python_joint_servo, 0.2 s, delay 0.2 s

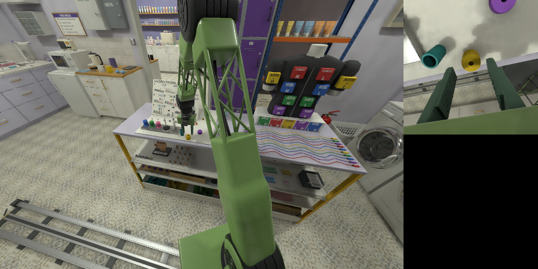R joints -6 31 117 0 32 34, 736 71 909, 1 0 -100, -47 -88 0, 50. Torso joints 564. Base. Head -16 40. Camera 22 172 1495, 74 -21 -64, -27 -96 0
arm.servo_j([-0.105, 0.535, 2.040, -0.006, 0.559, 0.599])
arm.gripper.move(0.050)
torso.move(0.564)
base.move(0.000, 0.000, 0.000)
head.move(-0.273, 0.697)

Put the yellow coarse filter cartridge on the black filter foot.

arm.servo_j([-0.105, 0.556, 2.051, -0.007, 0.527, 0.600])
head.move(-0.274, 0.697)
